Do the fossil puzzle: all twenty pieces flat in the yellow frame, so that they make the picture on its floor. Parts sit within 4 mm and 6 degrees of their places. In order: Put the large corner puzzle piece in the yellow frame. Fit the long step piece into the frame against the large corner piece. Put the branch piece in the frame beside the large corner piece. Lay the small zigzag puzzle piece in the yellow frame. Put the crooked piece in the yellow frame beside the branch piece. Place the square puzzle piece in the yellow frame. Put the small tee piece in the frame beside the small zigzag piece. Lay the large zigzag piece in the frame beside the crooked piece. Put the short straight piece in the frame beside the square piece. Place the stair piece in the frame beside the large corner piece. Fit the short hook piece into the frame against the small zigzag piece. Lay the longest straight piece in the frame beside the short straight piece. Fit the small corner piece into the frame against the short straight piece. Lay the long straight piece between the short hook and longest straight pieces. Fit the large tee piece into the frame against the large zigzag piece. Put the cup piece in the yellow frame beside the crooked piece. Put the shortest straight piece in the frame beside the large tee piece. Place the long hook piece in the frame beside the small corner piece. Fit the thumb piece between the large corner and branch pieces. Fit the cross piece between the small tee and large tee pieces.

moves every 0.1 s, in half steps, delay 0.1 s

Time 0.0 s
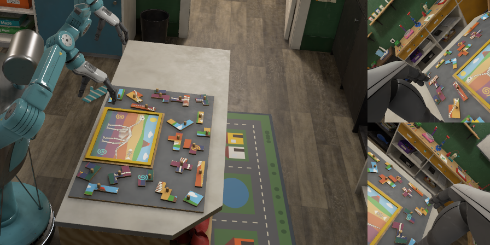C538 R436744583500600500599500485096t515488623i521606624m504606625e394723521 L435746689500600500401500516096t515512623i521394624m504394625e393753736

hold
R498492500e509504505 L498492500
R496476502e519508508 L496478502e494480499
R494460501500500498500e524502517 L494460501500500498500e494466497
R494450501e520494521 L496450500e497456496
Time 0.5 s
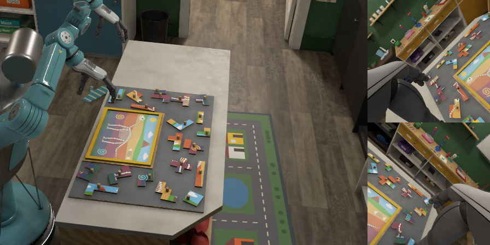C538 R436739583501600500599499485096t515488623i521606624m504606625e397724523 L434741689500600500401500516096t515512623i521394624m504394625e392749735

R498450500e512486520 L498448500e499454494
R504458498e502478514 L502456500e499458494
R506470499e495476507 L506470499e494466499
R506488499500500502500e496484502 L506488499500500502500e494480501
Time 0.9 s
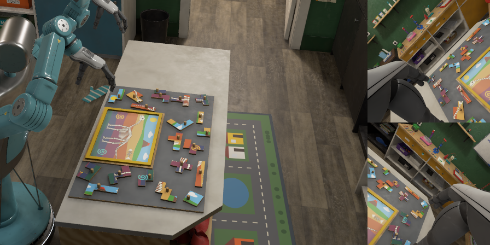C538 R436729583501600500599499485096t515488623i521606624m504606625e398719526 L434732689501600500401501516096t515512623i521394624m504394625e391740734

L504500500
L504502500
R502500500
hold
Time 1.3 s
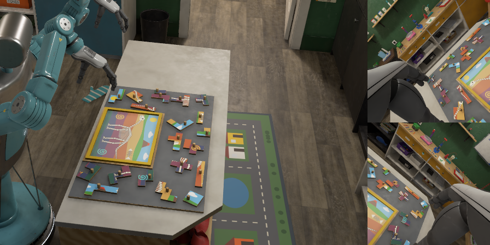C538 R437730583500600500599500484096t515488623i521606624m504606625e398719526 L435732689500600500401500516096t515512623i521394624m504394625e391739734

hold
B505504501
B514513504
B525524507
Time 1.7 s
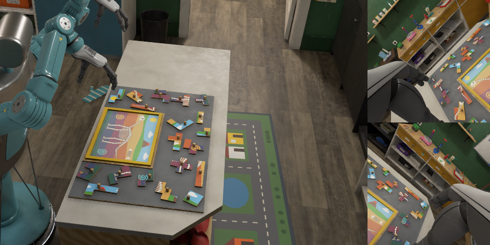C538 R439729585500600500599500485096t515488623i521606624m504606625e401719528 L436731691500600500401500515096t515512623i521394624m504394625e393739737

L505504505 B534533510
B539537511
B541538512
B538536511
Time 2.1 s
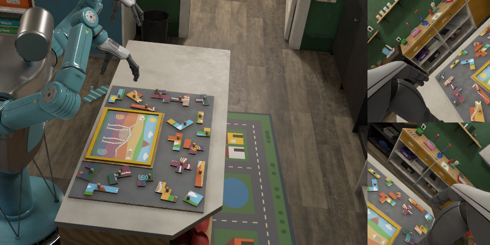C538 R459729602500600500599500488096t515488623i521606624m504606625e423719544 L453732708500600500401500512096t515512623i521394624m504394625e408739752

B532530509
B522521506
B511511503
hold
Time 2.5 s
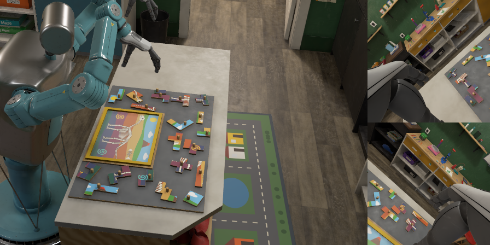C538 R472730614500600500600500490096t515488623i521606624m504606625e436719555 L464732720499600500400500510096t515512623i521394624m504394625e417739763

hold
hold
hold
hold
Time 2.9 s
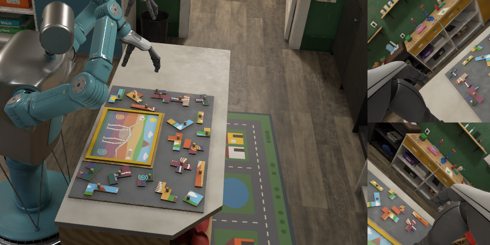C538 R471729614500600500600500490096t515488623i521606624m504606625e436719554 L463732719500600500400500510096t515512623i521394624m504394625e417739762

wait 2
E490505
E468517
E446529
E438533
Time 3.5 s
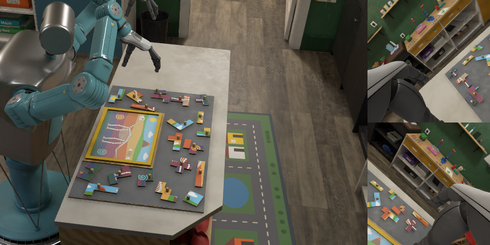C538 R471729614500600500600500490096t515488623i521606624m504606625e436719554 L463732719500600500400500510096t515512623i521394624m504394625e417739762

E452525
hold
hold
hold
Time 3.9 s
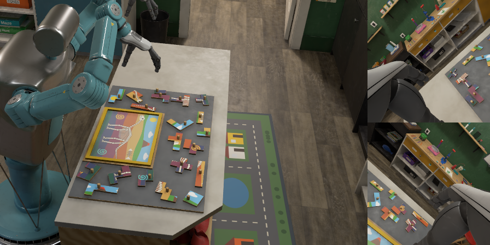C538 R471729614500600500600500490096t515488623i521606624m504606625e436719554 L463732719500600500400500510096t515512623i521394624m504394625e417739762

hold
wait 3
Ri499500500m500496500
Ri497500500m500476497
Ri496500500m501449480
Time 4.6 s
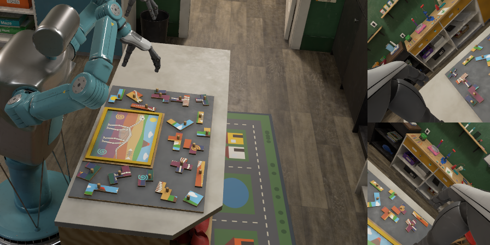C538 R471729614500600500600500490096t515488623i520606624m504599625e436719554 L463732719500600500400500510096t515512623i521394624m504394625e417739762

Ri495500500m502445456
Rm502465456
Rm501487472
hold
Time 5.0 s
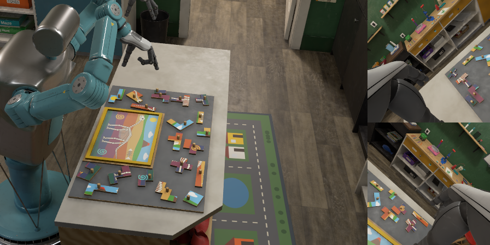C538 R471729614500600500600500490072t515488623i515605624m506545580e436719554 L463732719500600500400500510096t515512623i521394624m504394625e417739762

Rm500499495
hold
hold
Li499500500m500505500
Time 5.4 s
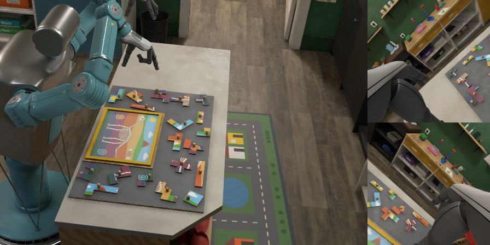C538 R471729614500600500600500490072t515488623i515605624m506544575e436719554 L463732719500600500400500510096t515512623i521394624m504394625e417739762

Li497500500m500529496
Li495500500m501554477
Li495500500m502553460
Lm501532455
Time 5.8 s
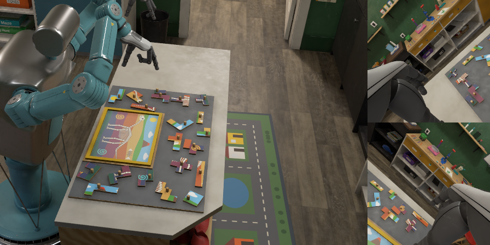C538 R471729614500600500600500490072t515488623i515605624m506544575e436719554 L463732719500600500400500510077t515512623i517395624m505445604e417739762

hold
hold
Lm500501496
hold
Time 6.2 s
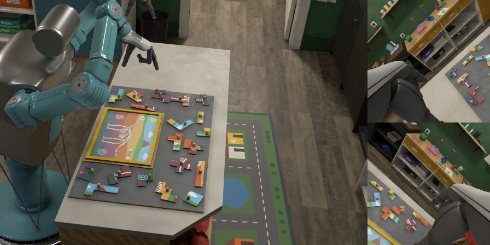C538 R471729614500600500600500490072t515488623i515605624m506544575e436719554 L463732719500600500400500510072t515512623i515395624m506456575e417739762

hold
L500502498502502500500
L500506496506508501500
L501512492511516505500
L501520488515526509500
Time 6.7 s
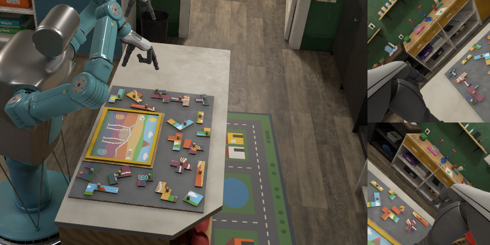C538 R471729614500600500600500490072t515488623i515605624m506544575e436719554 L463733719499600504401498516072t515512623i515395624m506457574e418739762

L498526484521536510500e506494495
L498532480525544512500e504492496
L496536478528552515500e507490493
L498542476530560517500e513492491
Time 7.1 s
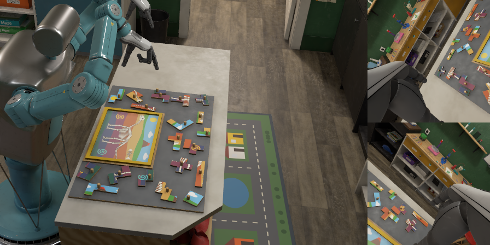C538 R471729614500600500600500490072t515488623i515605624m506544575e436719554 L462740716494597523412484544072t515512623i515395624m506457574e419738761

L498544476532568519500e517492488
L494548477530574521500e517494488
L494552477528580523500e515492488
L492554477527586526500e517490486
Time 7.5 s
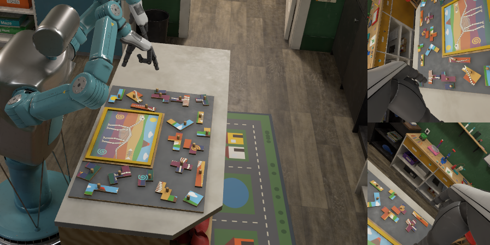C538 R471729614500600500600500490072t515488623i515605624m506544575e436719554 L461750711499588547449459576072t515512623i515395624m506457574e423736758

L490554477523588528500e517490486
L490556475519590528500e517490486
L488556477513592531500e517492486
L484556477507592531500e515492486
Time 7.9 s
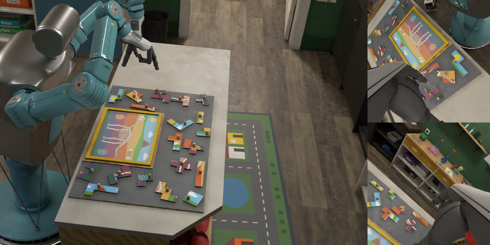C538 R471729614500600500600500490072t515488623i515605624m506544575e436719554 L460761707516582555515443581072t515512623i515395624m506457574e426734755

L482554478503590534500e515494488
L478554478497586534500e517492484
L476552480491580535500e513492487
L474548482487574533500e511488485
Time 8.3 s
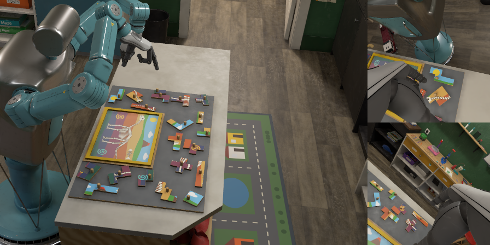C538 R471729614500600500600500490072t515488623i515605624m506544575e436719554 L455773702525588540572455553072t515512623i515395624m506457574e429732752

L472544483485568534500e511490487
L470540483483562532500e511494489
L470536485481554530500e509496491
L473530487481546528500e505492493
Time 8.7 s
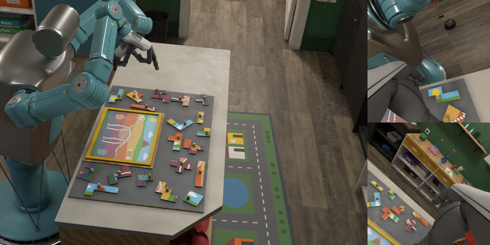C538 R471729614500600500600500490072t515488623i515605624m506544575e436719554 L449782697517597519596480518072t515512623i515395624m506457574e432731750

L475524488480538524500e503492494
L477520490482532520500e503494494
L481516494486524517500e505494491
L485512495489518513500e504498496
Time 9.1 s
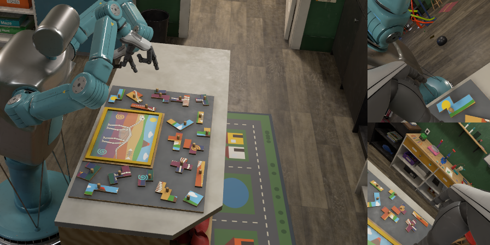C538 R471729614500600500600500490072t515488623i515605624m506544575e436719554 L443787695504600504600496495072t515512623i515395624m506457574e433729748

L490508497493512509500e502498498
hold
hold
L500500500
